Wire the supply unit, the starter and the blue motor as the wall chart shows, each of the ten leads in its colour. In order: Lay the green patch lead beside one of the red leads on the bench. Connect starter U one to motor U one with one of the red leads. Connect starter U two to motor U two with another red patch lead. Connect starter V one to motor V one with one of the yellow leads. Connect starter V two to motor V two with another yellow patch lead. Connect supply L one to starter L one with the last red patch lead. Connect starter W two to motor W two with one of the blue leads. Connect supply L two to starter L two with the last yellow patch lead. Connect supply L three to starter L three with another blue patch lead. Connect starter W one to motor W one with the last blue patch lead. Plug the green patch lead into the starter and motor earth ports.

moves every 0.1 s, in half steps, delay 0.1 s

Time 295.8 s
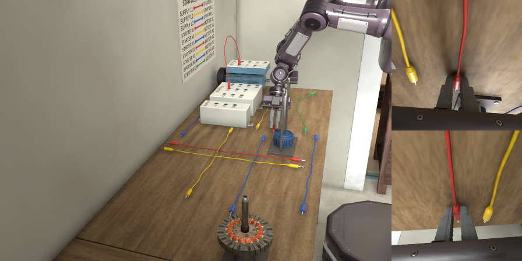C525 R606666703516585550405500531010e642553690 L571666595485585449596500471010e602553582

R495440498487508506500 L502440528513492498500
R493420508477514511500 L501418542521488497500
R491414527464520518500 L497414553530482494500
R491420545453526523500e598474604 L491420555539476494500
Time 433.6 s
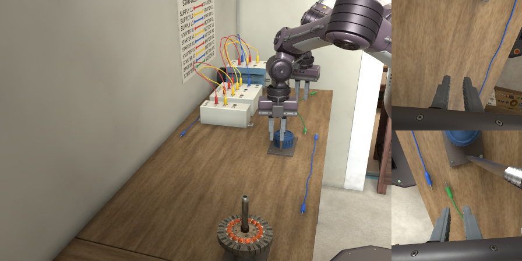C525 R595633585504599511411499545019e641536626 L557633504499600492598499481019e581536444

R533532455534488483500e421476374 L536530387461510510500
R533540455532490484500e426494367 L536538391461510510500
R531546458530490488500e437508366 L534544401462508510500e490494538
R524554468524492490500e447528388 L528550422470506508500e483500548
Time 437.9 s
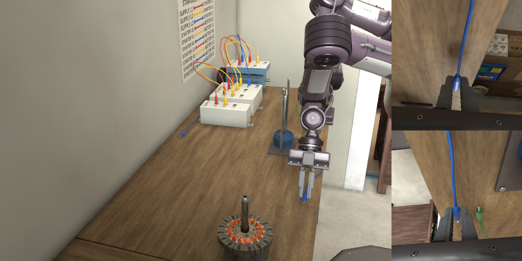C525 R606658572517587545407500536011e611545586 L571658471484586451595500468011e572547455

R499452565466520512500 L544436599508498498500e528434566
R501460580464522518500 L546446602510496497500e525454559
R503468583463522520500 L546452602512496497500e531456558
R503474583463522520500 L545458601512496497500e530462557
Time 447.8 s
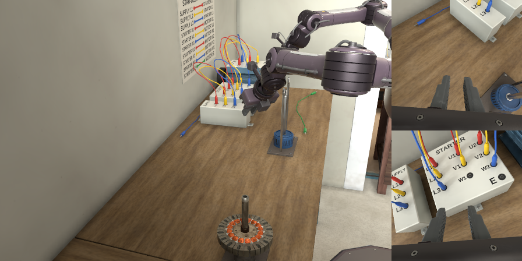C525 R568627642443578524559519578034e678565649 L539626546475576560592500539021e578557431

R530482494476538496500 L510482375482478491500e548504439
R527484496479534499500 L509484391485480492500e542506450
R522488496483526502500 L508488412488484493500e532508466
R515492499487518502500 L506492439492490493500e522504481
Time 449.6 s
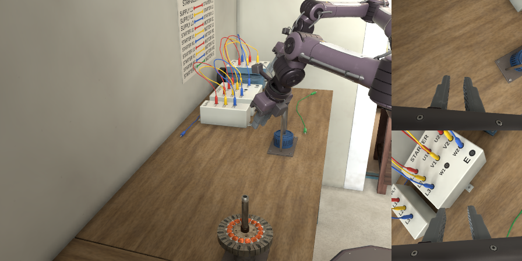C525 R578622641455586523585534541034e679563649 L542621508471587540580499560021e593559412

B501504526
B502506540
B502507551
B502509560
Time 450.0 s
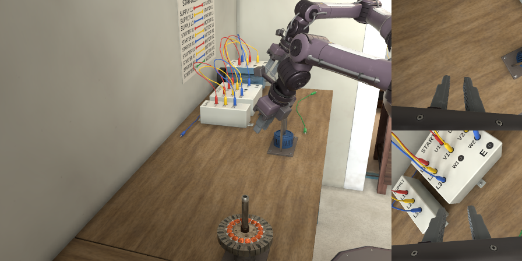C525 R568622633453586519581534547034e668563647 L542620497468587537576500565021e600559405

B502510567
B502511572
B502511574
B502511573
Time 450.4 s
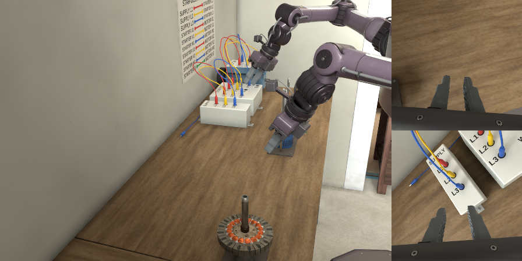C525 R544622605450586509571534562034e640563639 L546621467461587531561499579021e621559389

B502510570
B502509563
B502508555
B502506544
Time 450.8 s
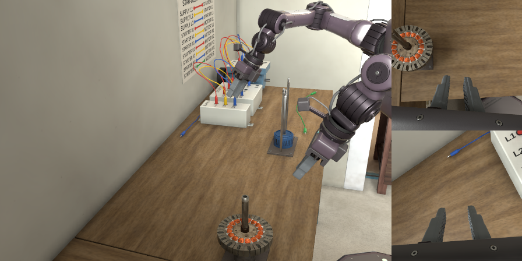C525 R528622574449586500558534575034e613563625 L556621439456587523545499589021e647559376

B501504532
R502500504 B500502518
hold
hold
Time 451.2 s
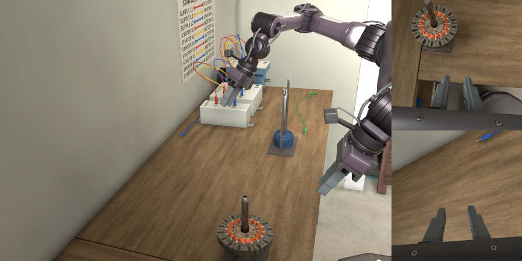C525 R520622553450586494548534581034e601563616 L565621422454587517533499594021e661559372

hold
hold
hold
hold
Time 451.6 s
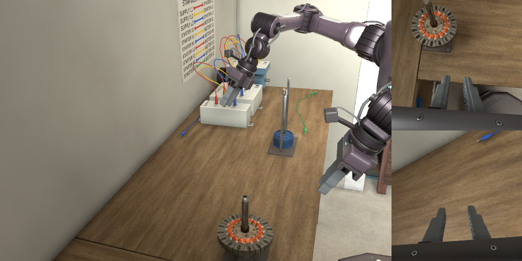C525 R520622554450586494548534581034e601563616 L565621423454587517533499594021e660559372

hold
hold
R498500505499508498506
R492504511497516495500 L504500498
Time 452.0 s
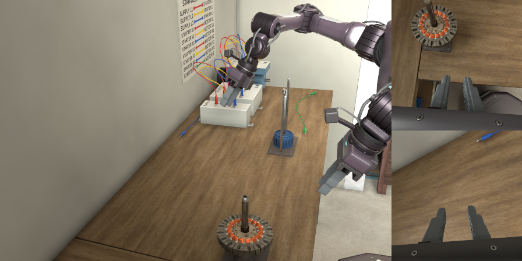C525 R520622554450586494548534581034e601563616 L565621423454587517533499594021e660559372

R480508519494530487500 L505500493
R474512528491542482500 L509500491
R468514534487550482500 L508500489499498498500
R465516537484556481500e464478462 L510500488
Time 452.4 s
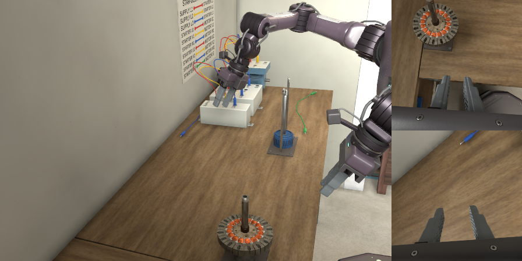C525 R515624559459591501570531564040e596561612 L566621421454587517533499594021e662560372

R463518538482556482500e465474459 L511498490
R463516538481556485500e471478463 L513500489499500498500
R464518540480556487500e470492466 L512500488
R463518543479554488500e473504471 L512500488
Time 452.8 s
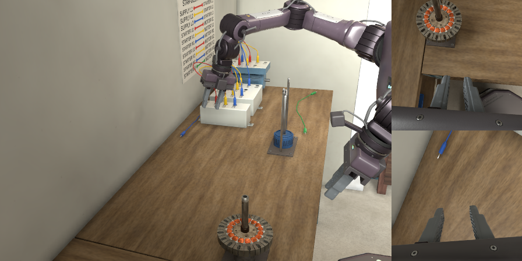C525 R507629567472596503594527523040e589557605 L568621419455588516533499595021e664561371

R465522542478554491500 L512500488499498498500
R463522543477554494500 L514502487
R462524541476554496500 L513502485499498498500
R463526543475554499500 L514502484
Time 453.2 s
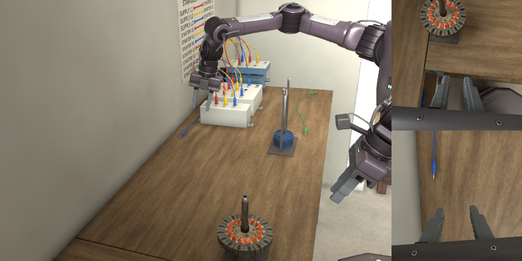C525 R498634576479598495596520479040e584559600 L570622416456588515532500595021e666562371

R465526542475552503500 L515500481499498498500
R466530544476552505500 L517500480
R464536544477552507500 L518500478499498498500
R465540542478550509500 L521502474498498496500
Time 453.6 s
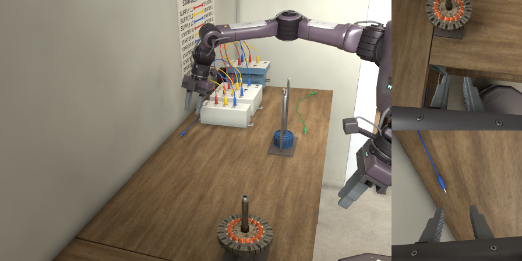C525 R489641586473595487578513440040e582565599 L573622412457589514530500595021e670564371

R471544536480542510500 L523504469498498496500
R478546528487534509500 L524504468498498496500
R489538519492522506500 L523502473498498496500
R497528508 L516500479
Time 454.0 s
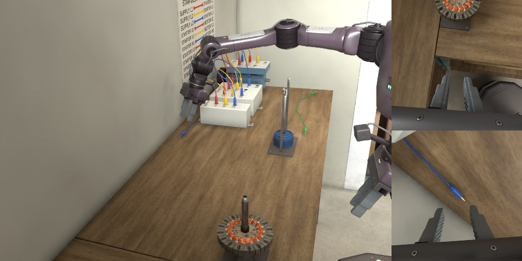C525 R483650593464592484558508419040e583573600 L577623406459590513529500596021e674567370

R501512502499502503500 L508500489
R501502497
hold
hold
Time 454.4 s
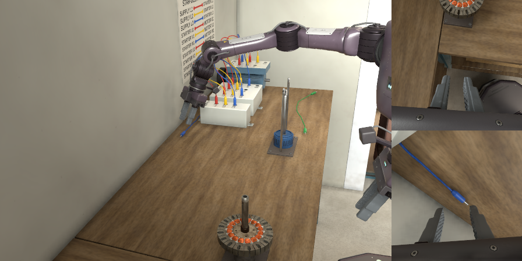C525 R482654594462591484555508417040e583575601 L579623404459591512529500596021e676569370

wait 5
R500506496
R497518490
R494530487
R495536489500502500500
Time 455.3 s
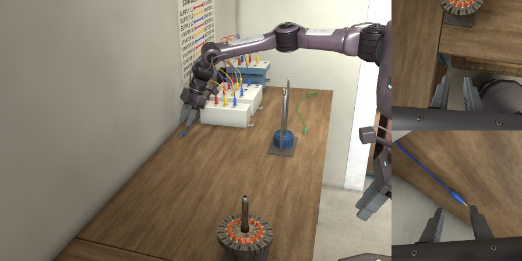C525 R482656593462591484555508417040e582576600 L579623404459591512529500596021e676569370

R497538490
R497530495
R501520497
R502510499
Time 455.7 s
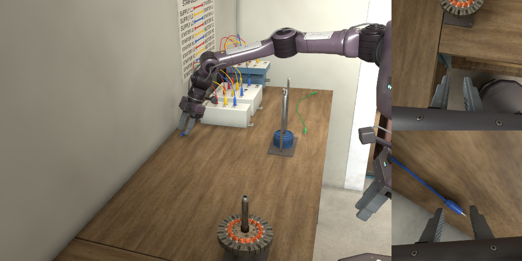C525 R480664591462591484554508416040e580580596 L579623404459591512529500596021e676569370

R504504498
R504500498
hold
hold
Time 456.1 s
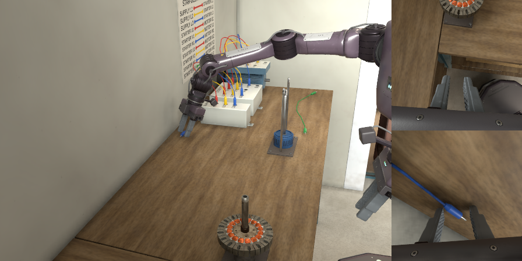C525 R480665591462591484554508416040e579581595 L579623404459591512529500596021e676569370

R504498500500500500460
hold
hold
R502500499
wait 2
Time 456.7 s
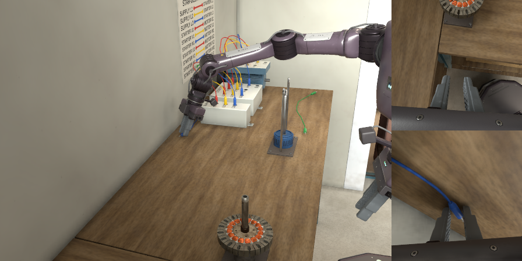C525 R480666591462591484554508416012e579581595 L579623404459591512529500596021e676569370

R504498500
hold
hold
hold
R502492490500498500500
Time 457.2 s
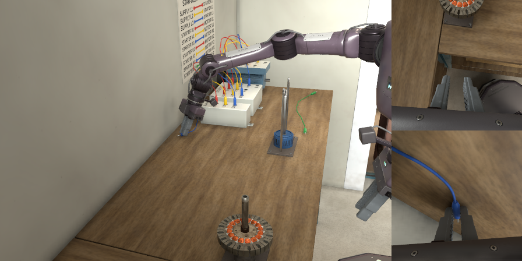C525 R480666591462591484554508416011e579581595 L579623404459591512529500596021e676569370

R501486479502496499500
R502474459504490498500
R504466440503486496500
R509462422504484494500
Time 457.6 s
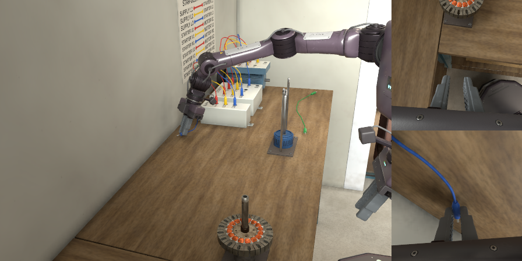C525 R480662585464592483559508419011e579580594 L579623404459591512529500596021e676569370

R512462412504480494500
R519466406505480493500e480474468
R523470406505480493500
R525472405505480493500
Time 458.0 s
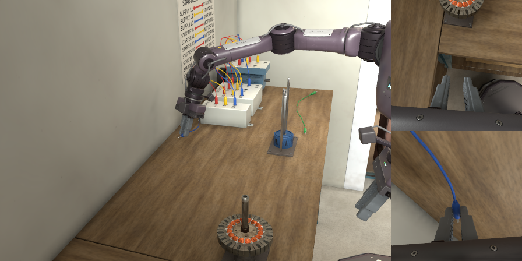C525 R482656568470594482568508427011e576575590 L579623403459591512529500596021e676568370

R529476408507480492500
R531478409507480492500
R533480408507480492500
R536482409505480493500
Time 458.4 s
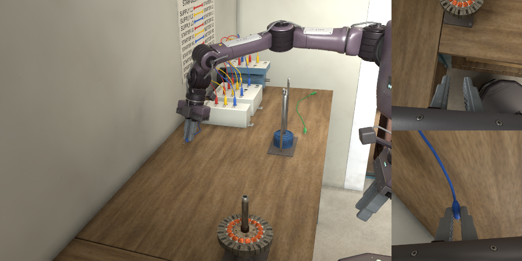C525 R488650545479596483580507441011e573571583 L579623403459591512529500596021e676568370

R538484410504480494500e487482455
R544488412505478496500e490486461 L503498501
R547490415503478496500e490494462
R552494415501476497500e491496464
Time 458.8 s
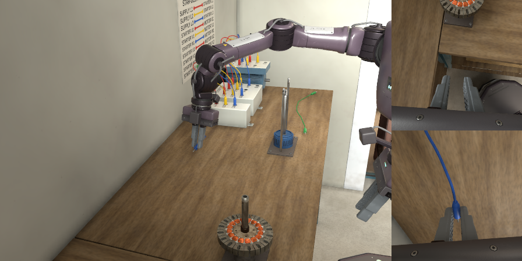C525 R496647525486598484589506455011e570568574 L579623403459591512529500596021e676569370

R554496415501476497500
R558498418499476498500
R560500422496474497500
R563502425495474498500
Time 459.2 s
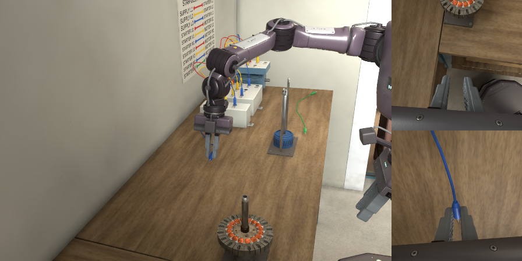C525 R508646506490598482596504472011e569567569 L579623403459591512529500596021e676569370

R566504425495474498500
R567506427495474498500
R569508428493472499500e497502475
R570510430492472497500
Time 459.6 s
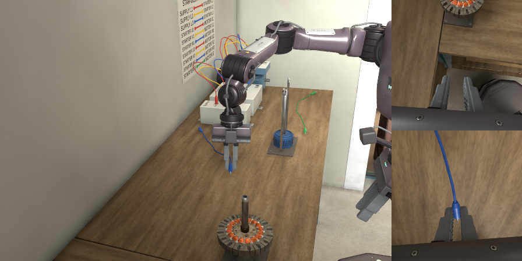C525 R522648489496597477600502492011e568568565 L579623403459591512529500596021e676569370

R569510433492474497500
R569512433492474497500
R571514432492472497500
R569514431489474496500
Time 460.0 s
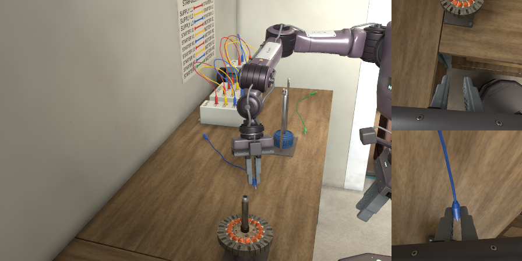C525 R537651473503596472599501512011e567570560 L579623403459591512529500596021e676569370

R568516433489476496500
R565526442488478497500
R558536450488482497500
R540542467489488496500e502524481
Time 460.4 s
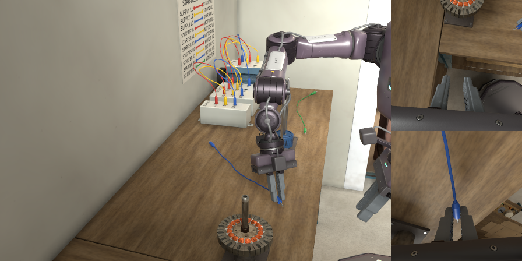C525 R552656459511593465595500530011e567575553 L579623403459591512529500596021e676569370

R523542482495492498500e502522481
R511534495497498499500e501522488
R504522500
hold
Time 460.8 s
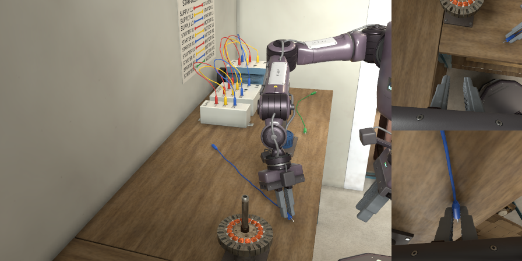C525 R556664455514592462594500534011e567580550 L579623403459591512529500596021e676569370

hold
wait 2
R502500504
R500500504
hold
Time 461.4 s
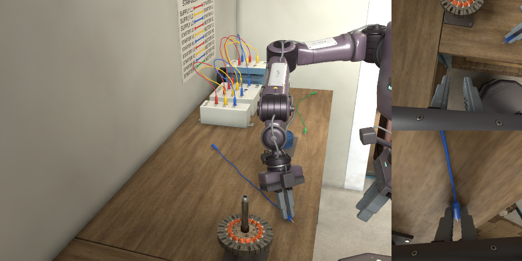C525 R556665455514592462594500534011e567581550 L579623403459591512529500596021e676569370

R500498504
R502498504
hold
R501498502500500500510 L501498502500498500506
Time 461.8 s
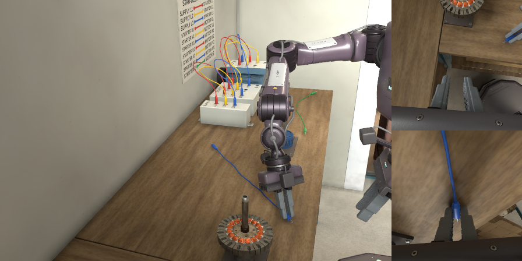C525 R556665455514592462594500534011e567581551 L579623403459591512529500596021e676569370

R501500502500500500508
L502500504500500500500
R504500503
R504500503 L504500503
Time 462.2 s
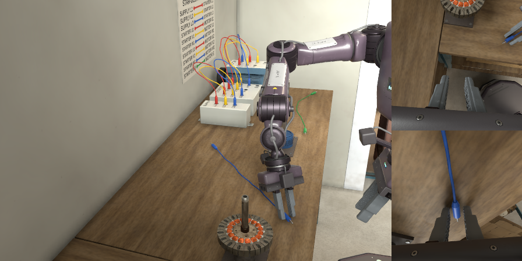C525 R556665455514592462594500534019e567581550 L579623403459591512528500596027e676569370

hold
R502496504 L502498504
R500482504500498500500 L501494515497506495500
R498464510501494502500 L498492532493514490500e456460501
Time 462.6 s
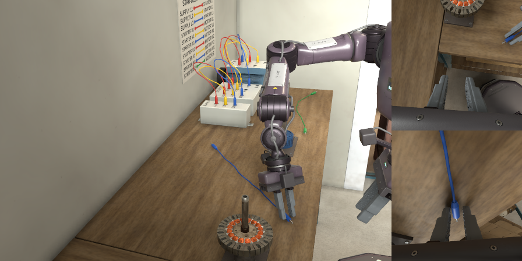C525 R556665455514592462594500534019e567581551 L579624403459591512528500596027e676569370

R492442529506482504500 L494492556488524484500
R486424549513468505500 L490494576485534478500
R482424569521450507500 L488500580483538475500e386424531
R480432581526438512500 L486504571481538476500e390420547
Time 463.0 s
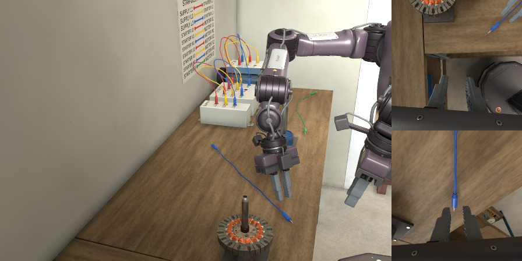C525 R553652463517594472586499551019e567572551 L577623416475596510548503588027e661558372

R479442584526432516500e519402471 L485504561483536479500e403428556
R480454586524430522500e525408479 L487506551485532483500e418438560
R478462587522432523500e522426496 L487506542487528486500e427452560
R476468587518432523500 L485508538485526487500
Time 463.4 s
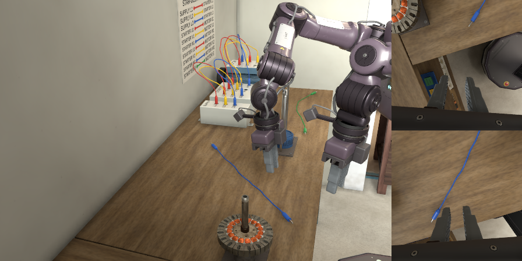C525 R549641478513599495556497583019e571552548 L574624427490600503567504574027e640542384

R472474589513432522500 L482510540485528487500
R471478590508430521500 L482512540485528487500e433474573
R470480588503428514500 L482512540483528488500e439468585
R470482588502428508500 L481514538483530488500e440478587
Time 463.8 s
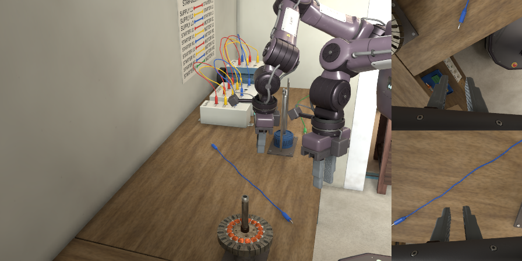C525 R542635500493600507501493600019e575540557 L569627436501600491583504555027e626535397

R467486587502428504500e517490572 L480516537481530489500
R465490584503428496500e514502565 L478518533481530489500
R464496582506428490500e509508545 L479518530482528491500
R462498577509428487500e501514524 L481518529483526493500
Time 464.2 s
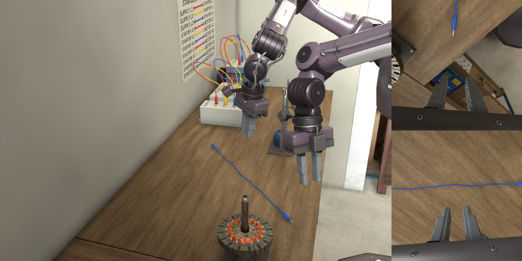C525 R534633519491599504449492586019e579537573 L564631444506597476594502534027e614532416

R465502573514428482500e491512495 L484520526484524494500e463522565
R465506570520430481500e488502466 L486520522485522496500e466526559
R465508564524434481500e486496440 L487520520486520498500
R464510562528436484500e484498426 L487520520486518498500
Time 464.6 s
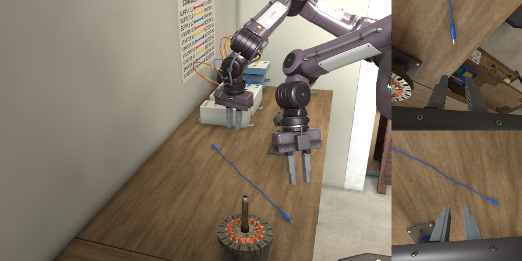C525 R527634533499599510415494552019e579539574 L560635450506593464598501519027e607535430

R464514562531436487500e483506428 L487522520488518497500
R464520562533436490500e480520445 L490528520488518497500
R464530562536436496500e479534470 L490534520488518499500
R465542560533438499500e479542488 L489540519487516500500
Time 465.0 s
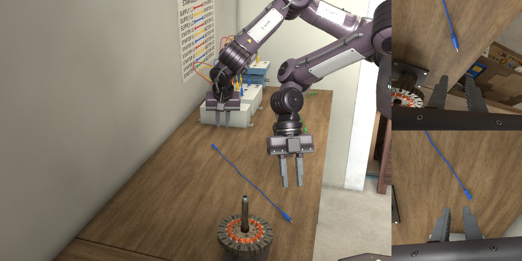C525 R517638549498593535400498499019e576539562 L557641455501588453600500503027e603539443

R474554546528450502500e480544496 L490544516489514501500
R483560533520464504500e482544500 L495546512494510501500
R492548515511480504500e485540501 L500536504496506502500
R497530504505492502500e489532501 L504522498
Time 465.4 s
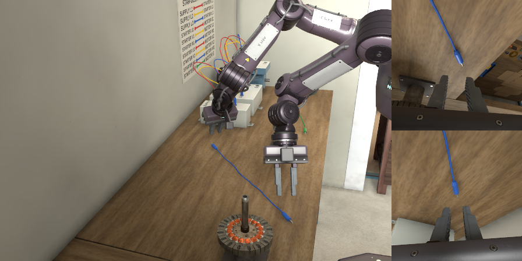C525 R511650559483586549406501466019e572547561 L555651458497585447600500494027e599546452

R502512499 L504510498
hold
L502498499
hold
hold
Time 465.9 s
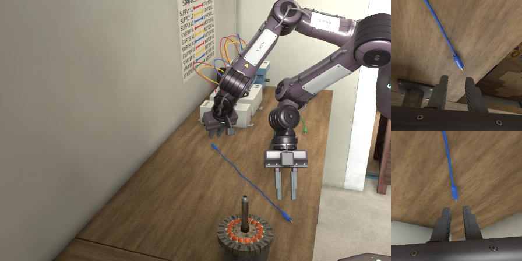C525 R511653559482585550407501464019e571551562 L555653458496585447600500493027e599548453

hold
R503498496
R505498496 L505500496
hold
L504498498
hold
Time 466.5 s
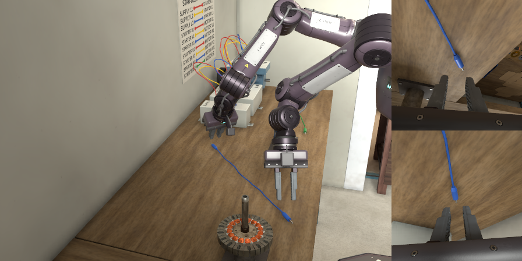C525 R511653558482585550406501465019e571551562 L555653458496585447600500493027e599548453

hold
R503508501 L503510496
R503518505e495524507 L503522492
R504532507500498500500e491538513 L502534490
R503540510e491544513 L502540490
